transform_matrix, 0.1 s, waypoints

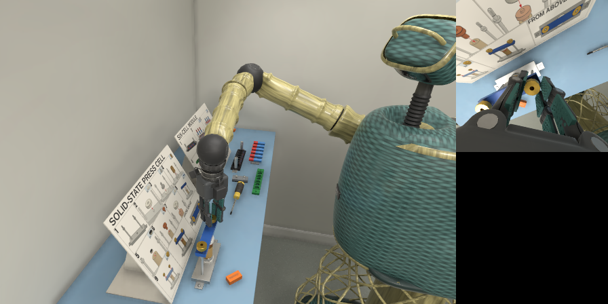R 595 185 143, 0 1 -100, -69 -72 -1, 27. Base. Camera 432 856 737, 15 -87 -47, -98 -19 3
matrix: 0.723 -0.691 0.004 0.595 -0.691 -0.723 0.006 0.185 -0.001 -0.007 -1.000 0.143; gripper: 0.027
base: 0.000 0.000 0.000

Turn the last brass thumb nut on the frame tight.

matrix: 0.471 -0.882 0.006 0.596 -0.882 -0.471 0.005 0.185 -0.002 -0.008 -1.000 0.143; gripper: 0.021
